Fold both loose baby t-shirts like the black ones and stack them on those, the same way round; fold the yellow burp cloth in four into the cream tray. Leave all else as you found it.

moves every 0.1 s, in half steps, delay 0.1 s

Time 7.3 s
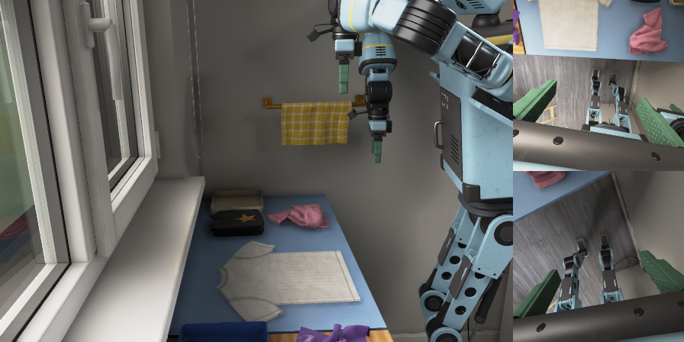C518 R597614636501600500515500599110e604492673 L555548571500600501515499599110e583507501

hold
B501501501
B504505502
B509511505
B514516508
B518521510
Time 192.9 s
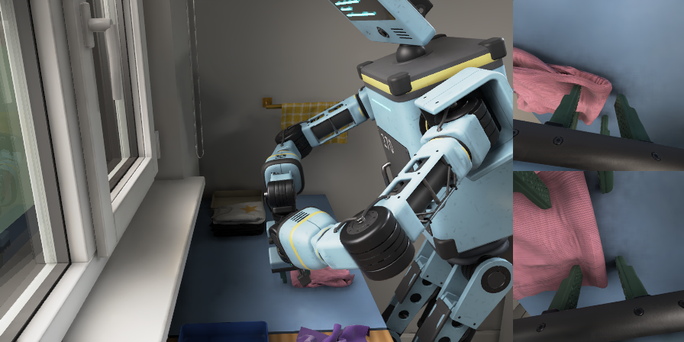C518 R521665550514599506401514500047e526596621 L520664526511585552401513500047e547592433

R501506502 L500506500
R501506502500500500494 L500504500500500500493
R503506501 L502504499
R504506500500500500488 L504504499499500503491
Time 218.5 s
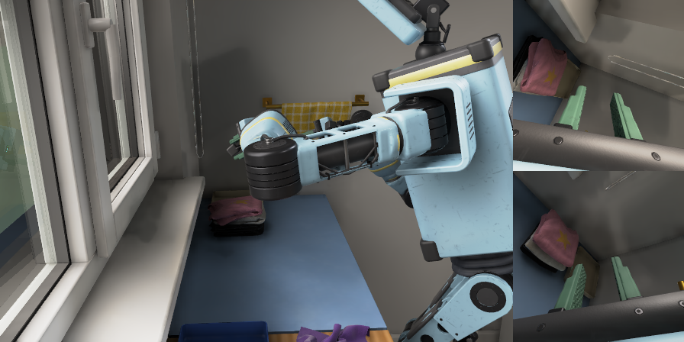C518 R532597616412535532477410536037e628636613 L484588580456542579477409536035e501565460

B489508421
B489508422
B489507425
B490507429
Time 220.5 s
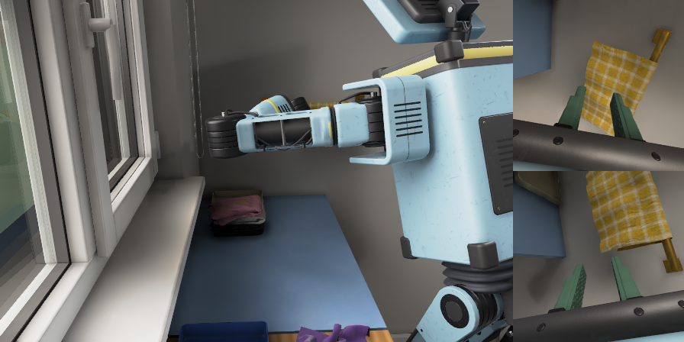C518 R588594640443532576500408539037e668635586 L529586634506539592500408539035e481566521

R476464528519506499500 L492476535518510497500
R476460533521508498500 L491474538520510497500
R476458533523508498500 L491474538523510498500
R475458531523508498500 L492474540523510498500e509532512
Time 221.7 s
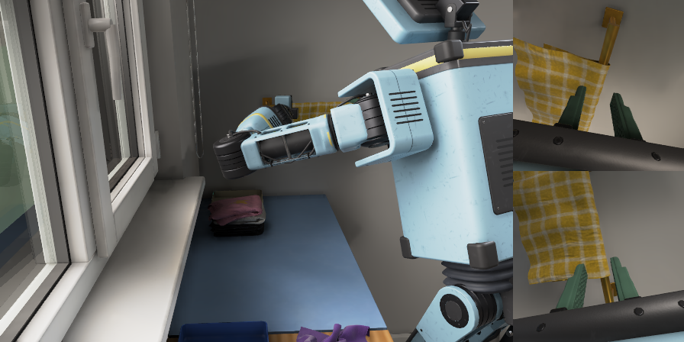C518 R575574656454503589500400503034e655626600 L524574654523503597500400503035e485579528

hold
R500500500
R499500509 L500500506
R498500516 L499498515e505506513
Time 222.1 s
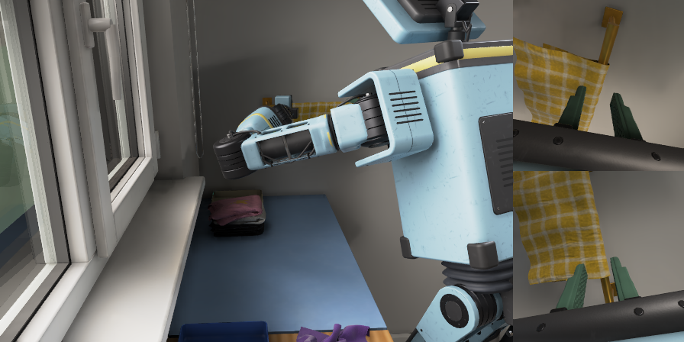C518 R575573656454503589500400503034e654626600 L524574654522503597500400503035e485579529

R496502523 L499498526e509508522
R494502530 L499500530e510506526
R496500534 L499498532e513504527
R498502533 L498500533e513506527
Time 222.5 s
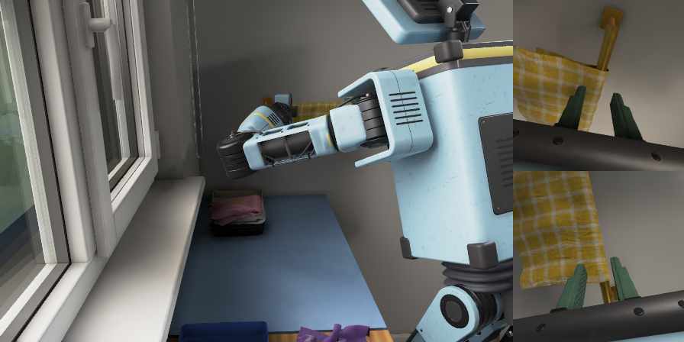C518 R574574662454503589500400503034e654625603 L523573660523503597500400503035e488580535

R499502532 L499500532e513506527
R499502532 L499502530e513506527
R499498526 L498498524e512502521
R501500519 L500502517e508502514
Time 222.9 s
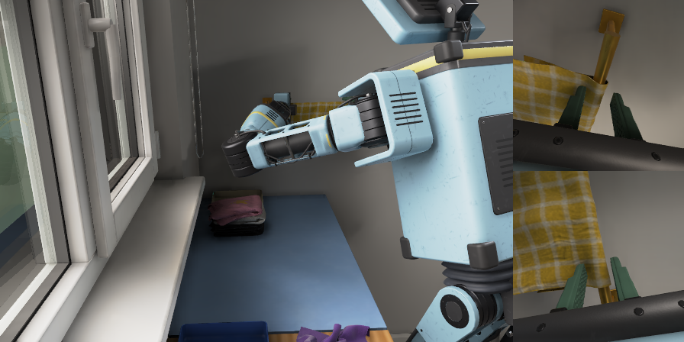C518 R574574669454503589500400504034e655623606 L523573667523503597500400504035e490581540

R499500509 L499500509e505502507
hold
hold
hold
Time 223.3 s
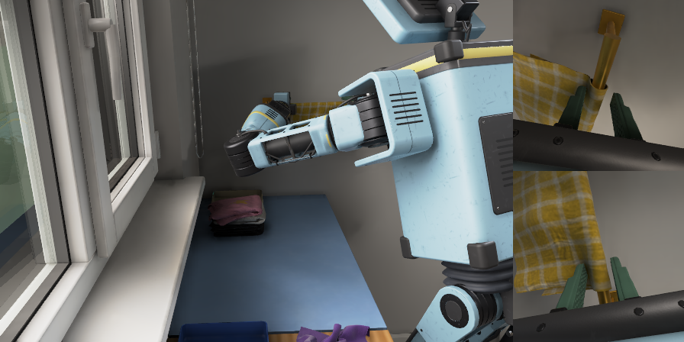C518 R574574670454503589500400503034e655622606 L523573668523503597500400503035e491581541

hold
hold
hold
R500500500500500500496 L500500500500500500496
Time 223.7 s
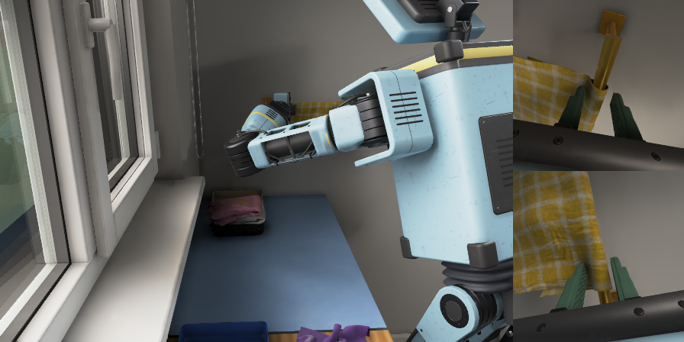C518 R574574670454503589500400503034e655623606 L523573668523503597500400503035e491582541

hold
R500500500500500500496 L500500500500500500496
R500500500500500500496 L500500500500500500496
R500500500500500500496 L500498500500500500496
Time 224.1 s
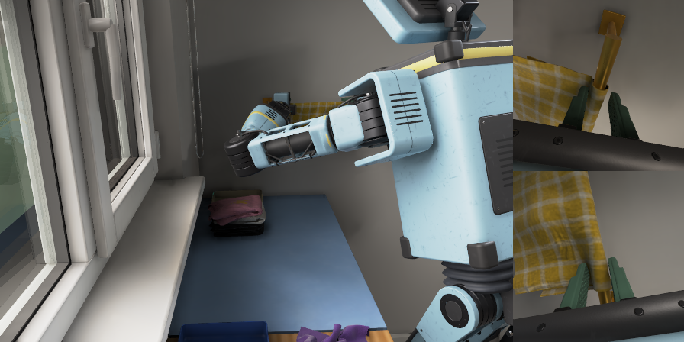C518 R574574670454503589500400503026e655623606 L523573668523503597500400503027e491582541

R500500500500500500496 L500498500500500500496
R500500500500500500496 L500498500500500500496
R500500500500500500496 L500498500500500500496
R500500500500500500496 L500496500501500502496
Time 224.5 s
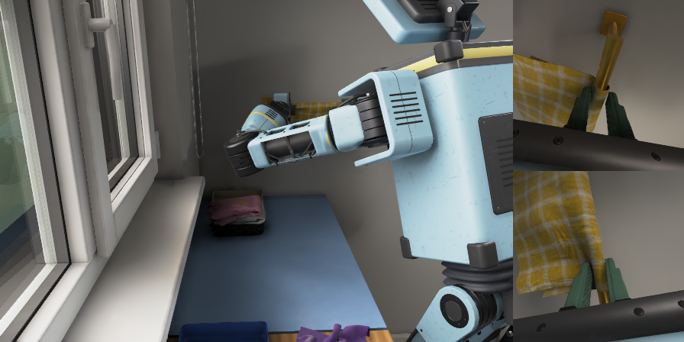C518 R574574670454503589500400503019e655622606 L523574668522504597500400504021e491581541

L500494500503500501496
R500502500500500500496
L500494500502500499496
hold
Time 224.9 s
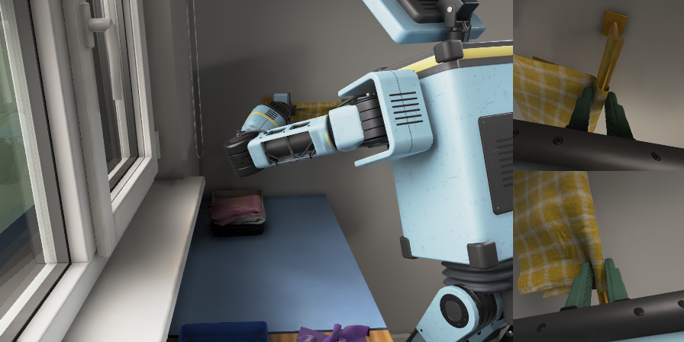C518 R574574670454503589500400503019e655623606 L523574668522504597500400504019e491581541

L500494500502500499505
hold
hold
hold
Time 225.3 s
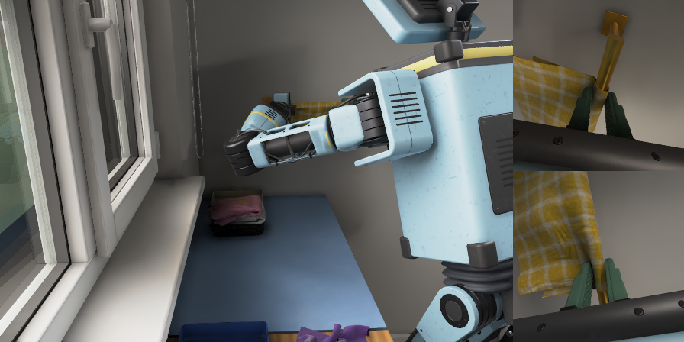C518 R574574670454503589500400503019e655623606 L523574668523504597500400505019e491581541

hold
hold
R500500500 L500496500
L500498500
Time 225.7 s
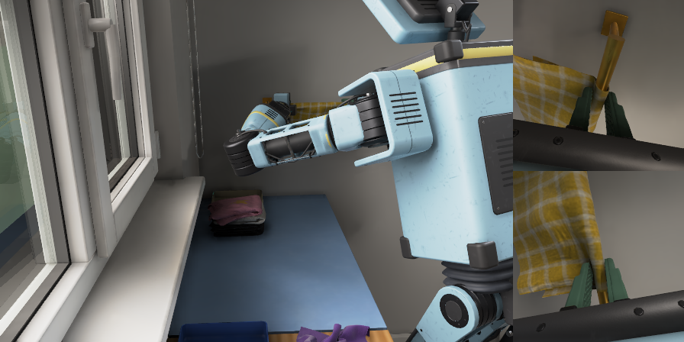C518 R574574670454503589500400503019e655623606 L523574668523504597500400505019e491581541

R501500497 L499500498
L500500496
R500500496
R500500494 L500498496
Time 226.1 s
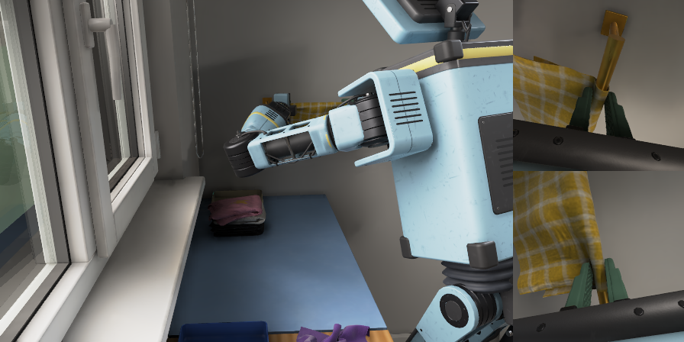C518 R574574670454503589500400503019e655623606 L523574668523504597500400504019e491582541

R500500494 L500498494
R501500491 L502498493
R501500491499500498505 L502498493
R501500491 L502498493
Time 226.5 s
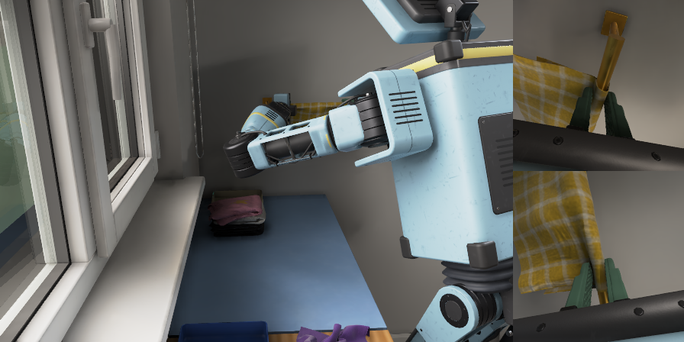C518 R574574669455503589500400503019e655623606 L523574667522504597500400504018e491582540

L500498494
R499500492 L500498494501500502505
R499500492 L500498494
R499500492 L500498496
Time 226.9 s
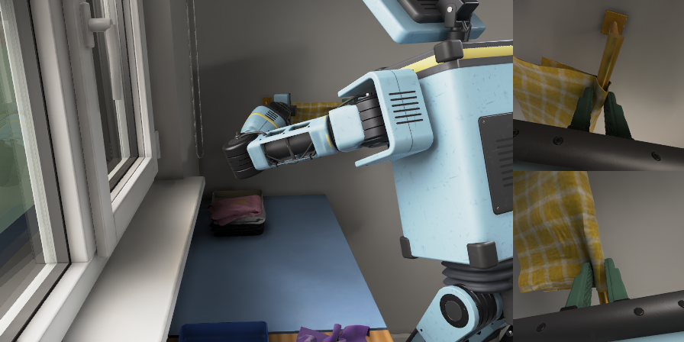C518 R574574668455503589499400503018e655623606 L523574666522504597500400504015e490582539

R499500492 L499500498502500499505
R500500494 L499500498502500499505
R500500494 L500500500500500500505
R500500496 L500500500500500500505
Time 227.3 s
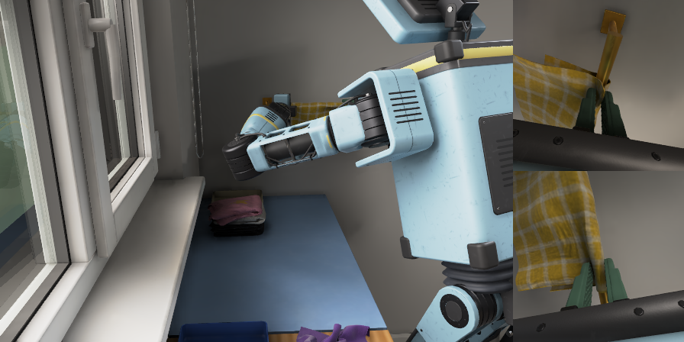C518 R574574667454503589499400503017e655623605 L523574665523503597500400503007e490583538

R501500497500500500505 L500502500500500500505
R502500499500500500505 L500506500500500500505
R502500499500500500505 L499506498
R501500502500502500505 L499506498497500499505
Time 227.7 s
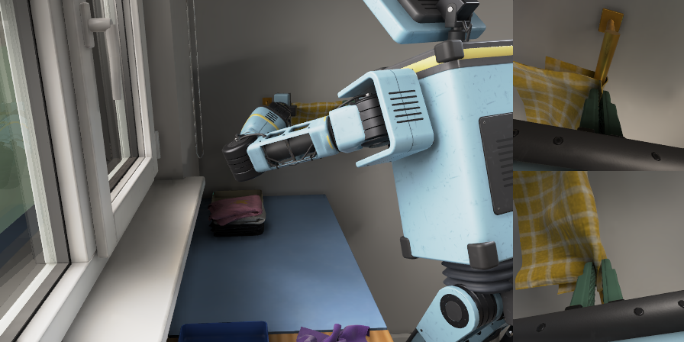C518 R574574666454503589499400503010e655623605 L523574664523502597500400502003e490583538

R501500502 L499504498
R500502500500500500505 L499504498
L500504496
R500500500
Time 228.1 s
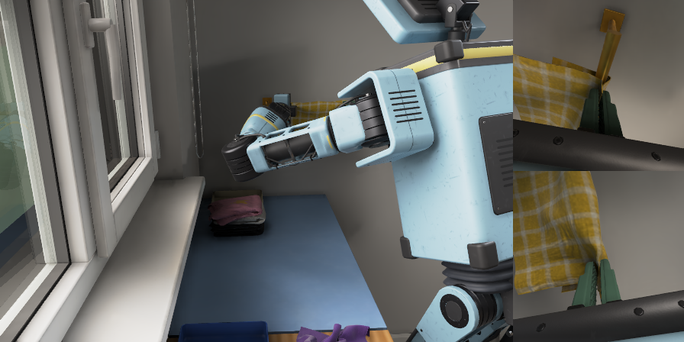C518 R574574665454503589500400503008e655624604 L523574663523503597500400503003e490584537

R499500498 L499502498
R499500496 L499500498
R500500496500500500505
R500498496500500500505 L501500497
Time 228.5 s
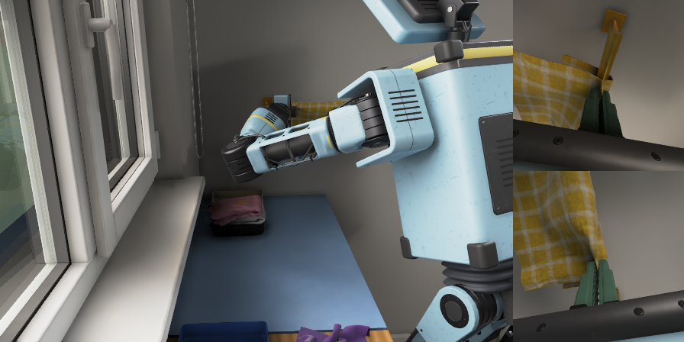C518 R574574665454503589499400503003e655624604 L523574663523503597500400504003e490584536

R500500496 L500500496
R500500496501500502505 L500498496
R500500494 L500498494
R500498494500500500500 L500500494
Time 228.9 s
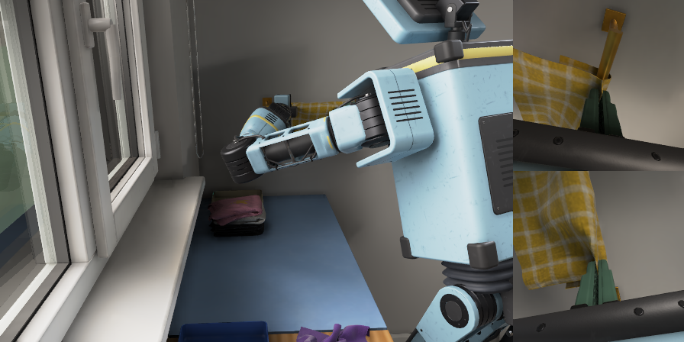C518 R574574664454503589500400503003e655624603 L523574661523503597500400504003e489584535

hold
hold
hold
hold
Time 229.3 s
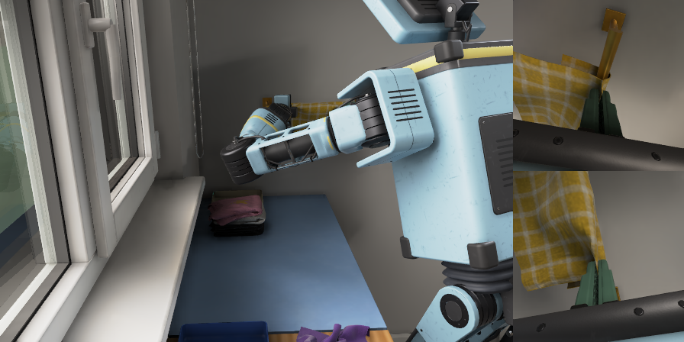C518 R574574663454503589500400503003e655624603 L523574661523503597500400504003e489584535

hold
hold
hold
hold
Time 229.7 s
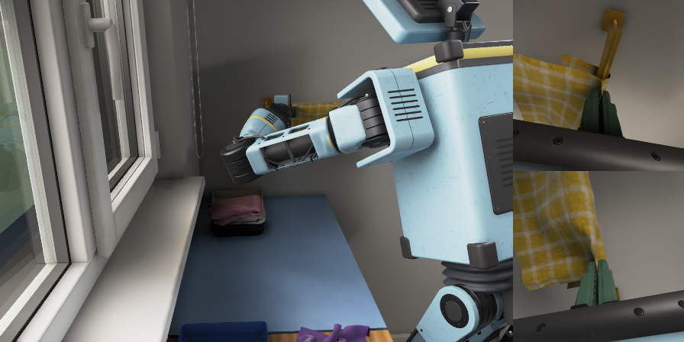C518 R574574663454503589500400503003e655624603 L523574661523503597500400504003e489584535

hold
hold
hold
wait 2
R500500489497500499490 L500500489498500501490
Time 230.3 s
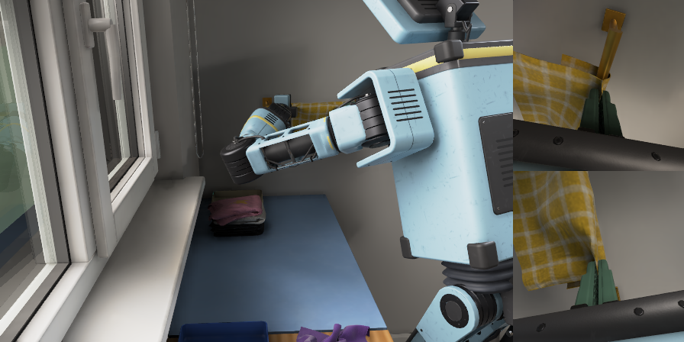C518 R574574663454503589500400503003e655624603 L523574661523503597500400504003e489584535

R502500476494500500500 L500500477494500500500
R501500463492500501500 L499498464492498501500
R502500454489500500500 L500498455489500500500
R503502452487500499500 L501502452487500501500
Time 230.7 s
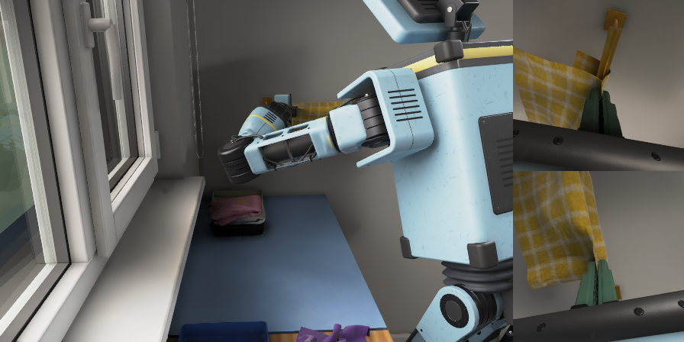C518 R574574657454507589500400508003e652625600 L523574655522508597500400508003e486582529

R503502452487500499500 L501502452487500501500
R501506452485500499500 L501506452485498499500
R501508452481498501500 L501508452480496499500
R501516452478498500500 L501514452477496502500e484466470
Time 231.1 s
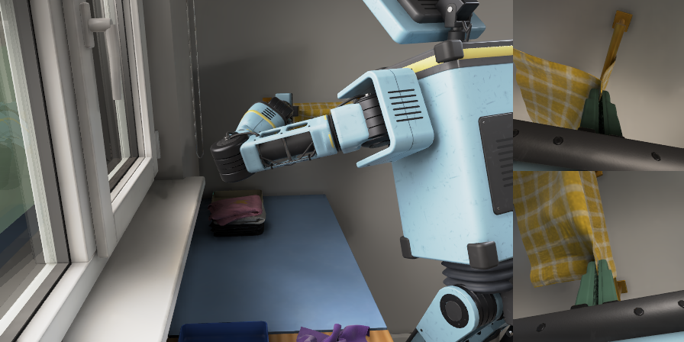C518 R575575647454517587499402519003e647626594 L524575645521518596499402519003e483577521

R501520452478498500500 L502520454477498502500e487466471
R501524452478498500500 L500526455478498500500e491476471
R500526455478498500500 L500528455478496500500
R502526465481498501500 L501526463481496501500
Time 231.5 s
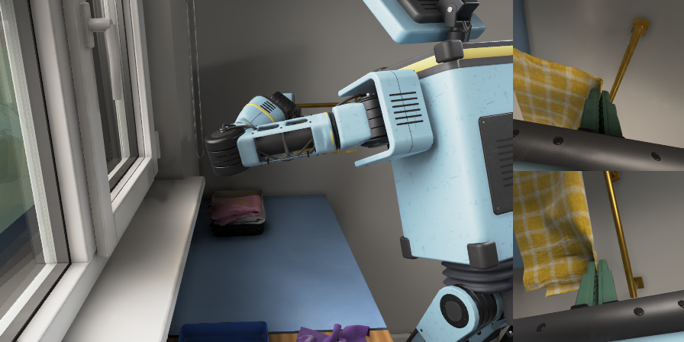C518 R575579636452531582499406535003e642627587 L524579634519534592499406535003e481572515

R502518476487498501500 L501516474487498501500
R501510487494500500500 L499510487494500500500
hold
hold
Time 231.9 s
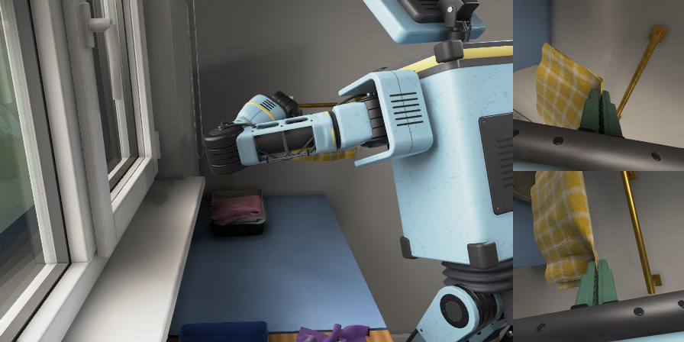C518 R576583631452537579499409542003e642628584 L524583629517541589499409542003e480571512

hold
hold
hold
hold
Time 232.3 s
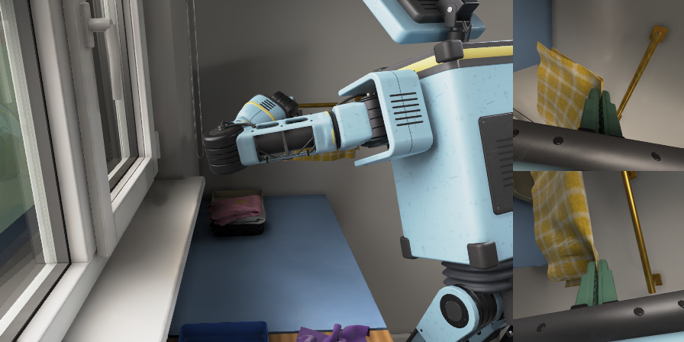C518 R575583631452537579499409542003e641628584 L524583629517541589499409542003e480571513

hold
hold
hold
hold
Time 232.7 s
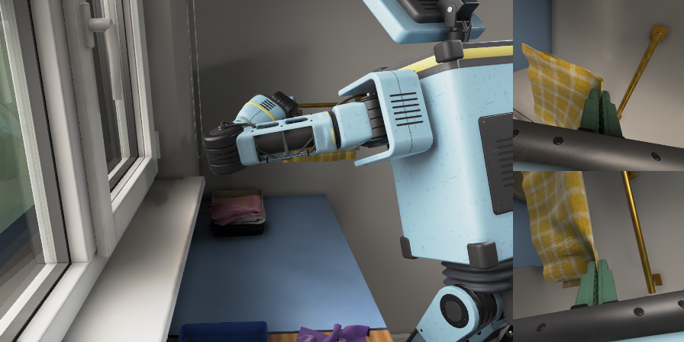C518 R575583631452537579499409542003e642628584 L524583629517541589499409542003e480571513

hold
hold
hold
Re506496521
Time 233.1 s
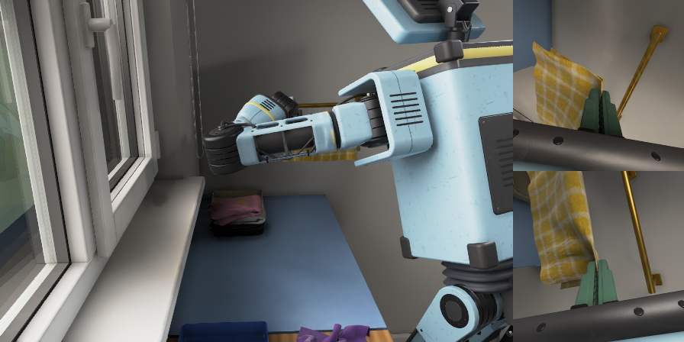C518 R575583631452537579499409542003e642628584 L524583629517541589499409542003e480571513

Re510494532
hold
hold
hold
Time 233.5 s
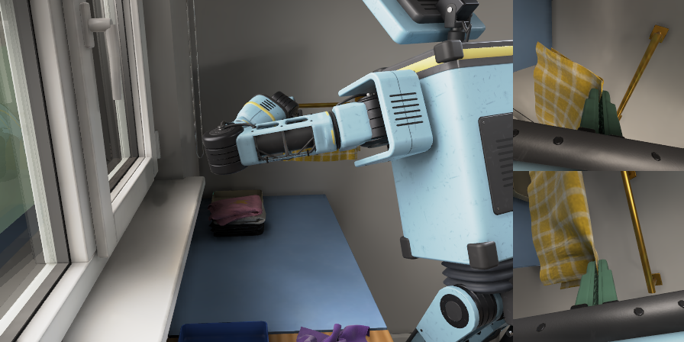C518 R576583631452537579499409542003e643627588 L524583630517541589499409542003e480571513

hold
B501500505
B502499513
B503498521
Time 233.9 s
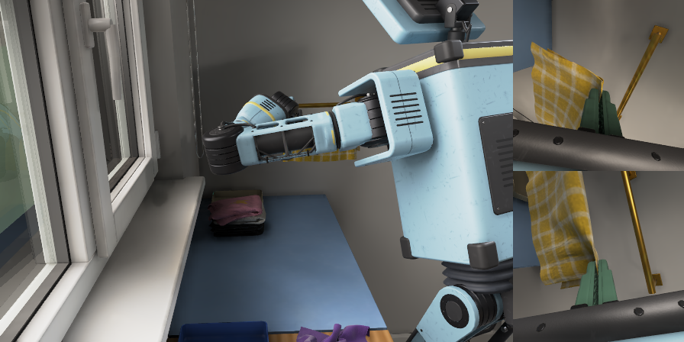C518 R574583631451537579498409542003e642627589 L523583629516541590498409542003e481571510

B505497530
B506496538
B507495546
B508495553
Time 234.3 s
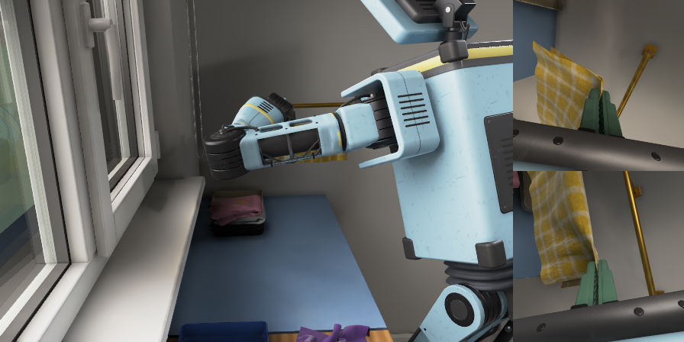C518 R564583628443537573494409542003e635627593 L513583621507541591494409542003e483571497

R500500500 B510494560
B511494565
B511493570
B512493574
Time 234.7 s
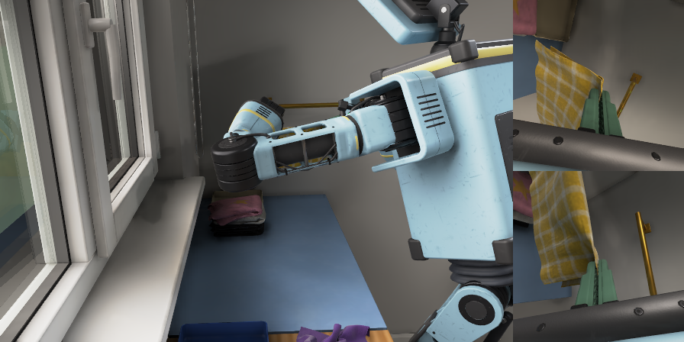C518 R546583620430537561486409540003e621627599 L497583603490541591486409540003e492571476

B512493577
B513493579
B513493580
B513493580
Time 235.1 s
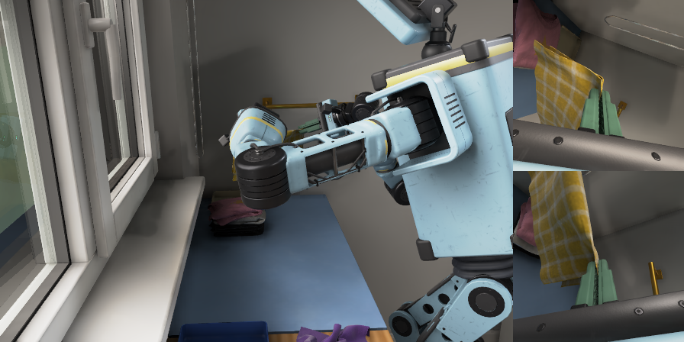C518 R525583605418537543477409536003e603627603 L482583577469541586477409535003e507571452

B512493579
B512492578
B512493575
B512493571
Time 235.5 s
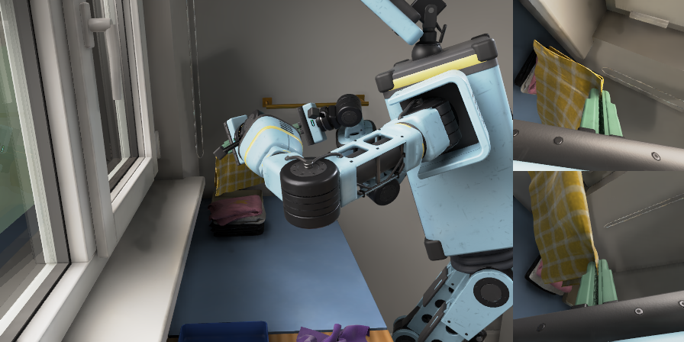C518 R509583585410537522469409529003e585627602 L474583548449541576469409529003e528571432

B511494566
B510494561
B508495555
B507496548
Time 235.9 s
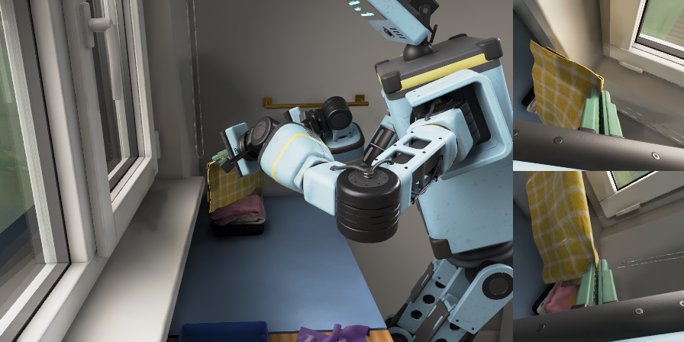C518 R499583567407537504464409522003e571627598 L472583523435541564464409522003e547571421

B506496540
B505497532
B504498523
R500500500 B503498515
